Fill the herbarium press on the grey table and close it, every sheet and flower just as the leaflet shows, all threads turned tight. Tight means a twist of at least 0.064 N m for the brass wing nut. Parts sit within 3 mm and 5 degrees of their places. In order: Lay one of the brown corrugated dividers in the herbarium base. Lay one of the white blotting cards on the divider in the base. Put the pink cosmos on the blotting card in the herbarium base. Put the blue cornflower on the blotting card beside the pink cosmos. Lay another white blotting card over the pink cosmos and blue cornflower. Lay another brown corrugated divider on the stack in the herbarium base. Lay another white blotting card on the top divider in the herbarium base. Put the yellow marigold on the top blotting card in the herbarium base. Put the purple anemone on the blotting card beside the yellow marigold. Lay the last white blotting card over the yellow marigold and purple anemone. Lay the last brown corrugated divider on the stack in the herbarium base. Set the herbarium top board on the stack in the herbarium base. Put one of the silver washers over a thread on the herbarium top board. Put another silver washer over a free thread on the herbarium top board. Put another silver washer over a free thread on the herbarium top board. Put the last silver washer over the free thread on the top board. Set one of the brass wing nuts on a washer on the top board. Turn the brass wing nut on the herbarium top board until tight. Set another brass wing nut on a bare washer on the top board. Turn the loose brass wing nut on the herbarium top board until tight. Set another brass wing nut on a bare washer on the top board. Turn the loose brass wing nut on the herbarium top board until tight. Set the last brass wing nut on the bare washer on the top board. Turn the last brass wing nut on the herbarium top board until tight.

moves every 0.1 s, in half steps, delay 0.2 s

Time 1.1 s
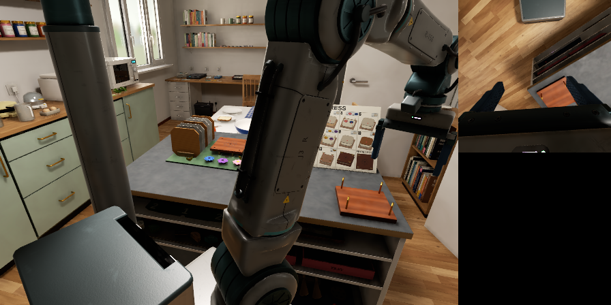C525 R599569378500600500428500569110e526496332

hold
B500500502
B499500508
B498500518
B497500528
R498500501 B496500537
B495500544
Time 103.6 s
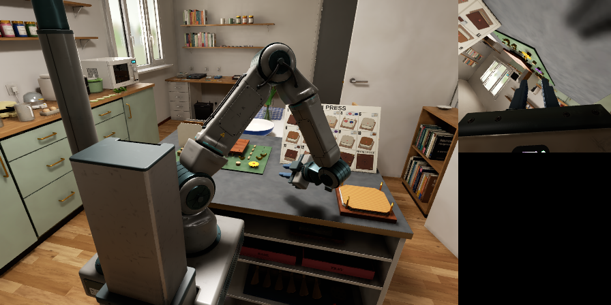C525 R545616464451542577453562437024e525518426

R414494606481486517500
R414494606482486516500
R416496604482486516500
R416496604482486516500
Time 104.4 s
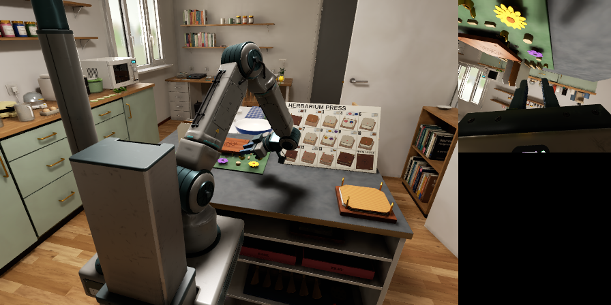C525 R511614507427544552458530415024e508520445

R420496606481488512500
R420498606481488512500
R421496608481488512500
R424496605481488512500
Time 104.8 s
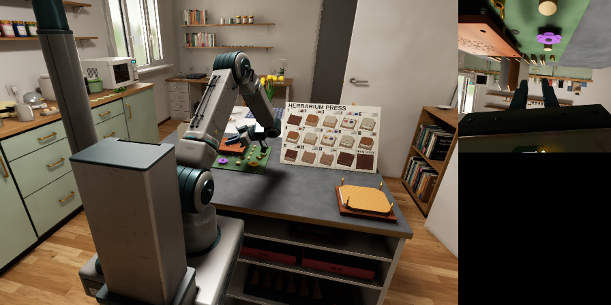C525 R494613529419544538464514408024e501527457

R435498590484490509500
R451498568488492507500
R474498538
R491500514498500501500
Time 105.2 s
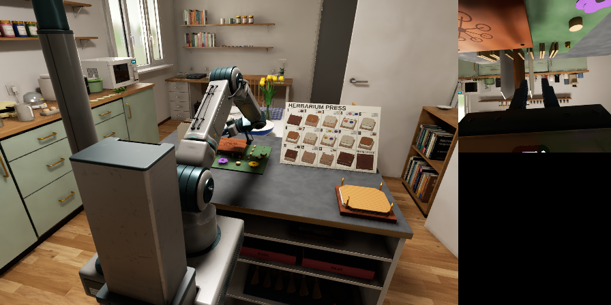C525 R480613548413542526471501404024e497539467

hold
hold
hold
hold
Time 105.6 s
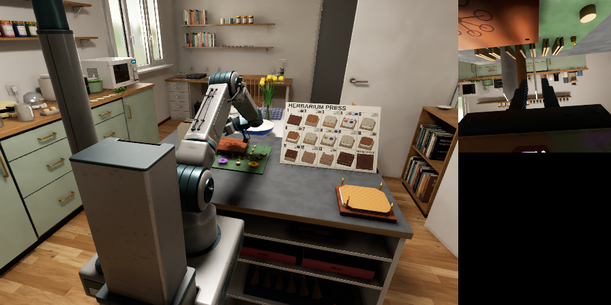C525 R479613550413542526471500404024e496540468

R503498500
hold
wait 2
R485498504500500500494
R467496510499500498500
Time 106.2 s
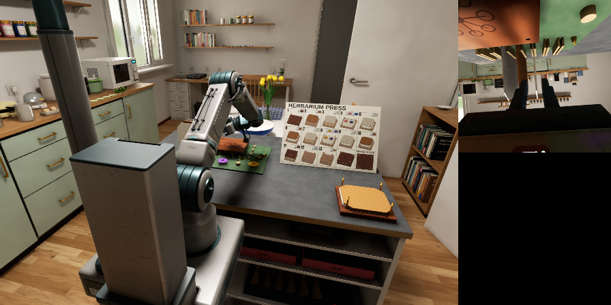C525 R479613550413542526471500404024e497540468

R453498514
R453504514
R460508510502500499500
R470510507
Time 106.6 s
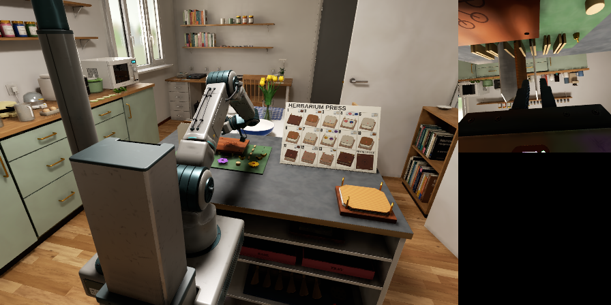C525 R472612552413543526471500404018e493540469

hold
hold
hold
R500500500
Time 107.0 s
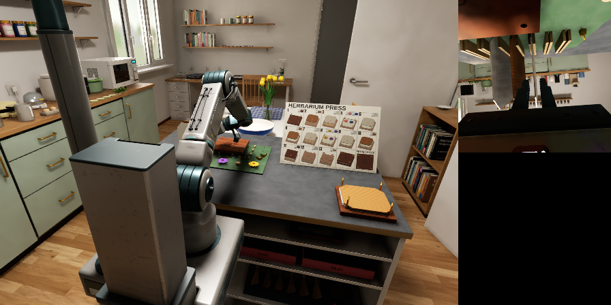C525 R467614553414543526471501404018e491540470

hold
hold
hold
R497500500
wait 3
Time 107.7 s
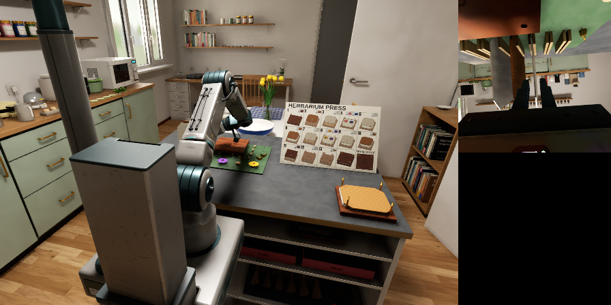C525 R467614553414543526471501404018e491540470

R502500499500500500482
hold
hold
hold
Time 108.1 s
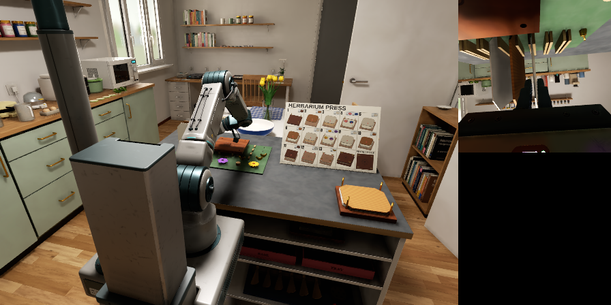C525 R467614553414543526471501404001e491540470

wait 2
R500480500
R500460500
R500440500
R505436494
R536452465508508494500
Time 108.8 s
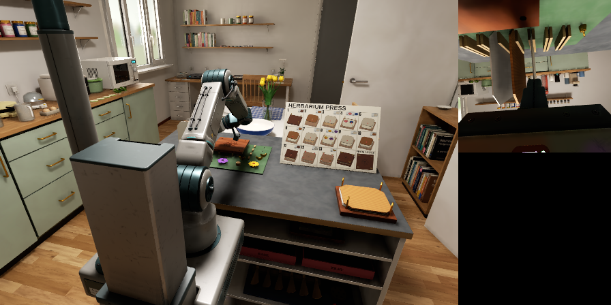C525 R467609553414543526471501404001e490537468

R572474430513516487500
R594486408518518484500
R595490407519518483500
R595496410520520480500
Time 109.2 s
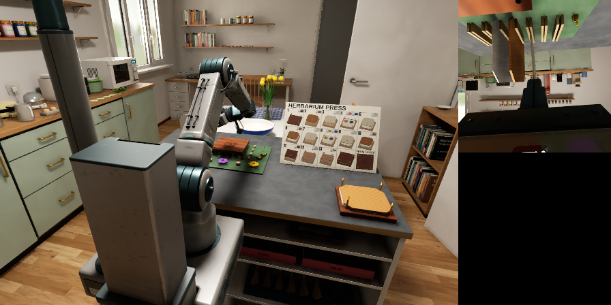C525 R477600544418546535465508407001e491523456

R596496409520522477500
R598500410519522473500
R599504412519524473500
R599508412520526470500
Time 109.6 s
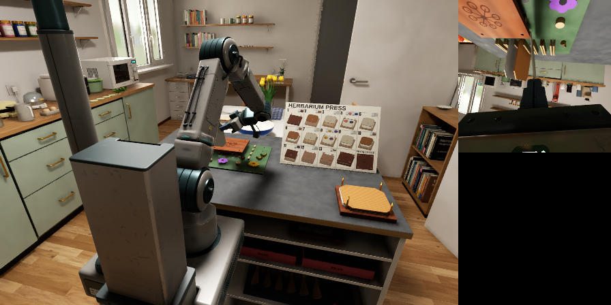C525 R496599525432551553454528416001e494511440

R600508411521528469500
R602508412523528467500
R603510414523528465500
R604512413522530463500
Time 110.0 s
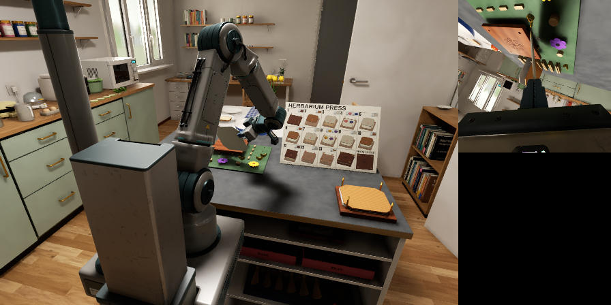C525 R517600507456553572448550431001e495505427

R605512410521532464500
R605512410516532462500
R606512409515532461500
R606514409512532460500e530510500
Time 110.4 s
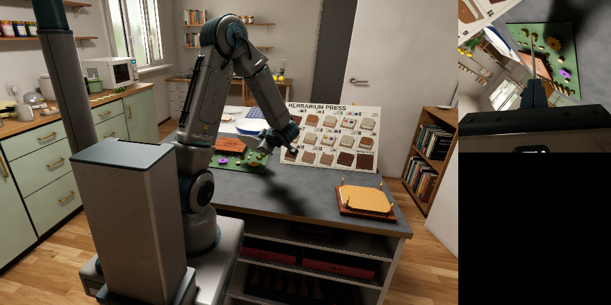C525 R538603488486548586450572452001e499503420

R606514409511532462500e542518508
R605514410509530463500e554524514
R605514407509530466500
R605516407509528466500
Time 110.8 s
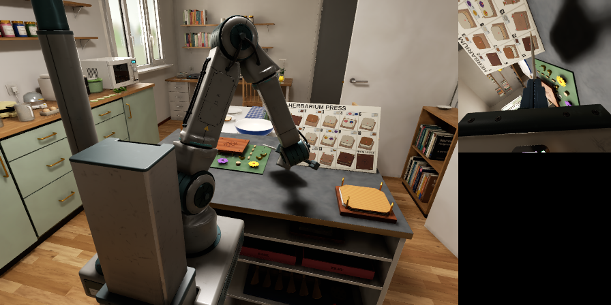C525 R560605469518540590464588468001e507506420

R604518408509528468500
R604520408507526472500
R602522410506524475500
R602524410503522478500
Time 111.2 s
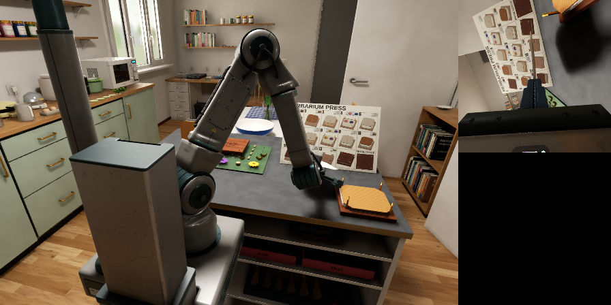C525 R581609450544528586480596479001e524516422

R599526412501522479500
R585522423501518482500
R565518440502514486500
R537510466
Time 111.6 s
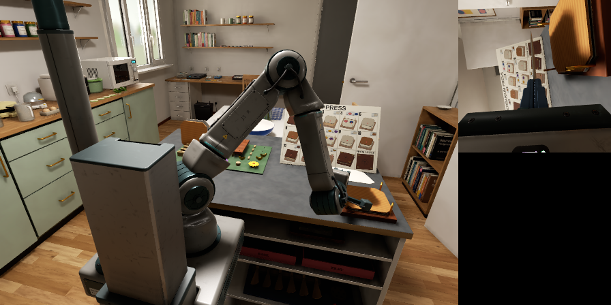C525 R602614432560518578493598483001e540528419

hold
R500498500500502500500
hold
hold
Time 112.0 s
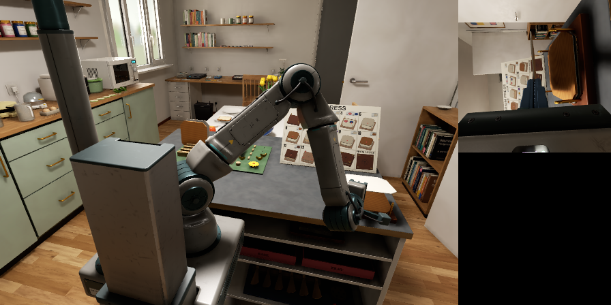C525 R609616426564515576496599484001e543531417

R500504500
R502508499
R503520498502502499500
R502532499
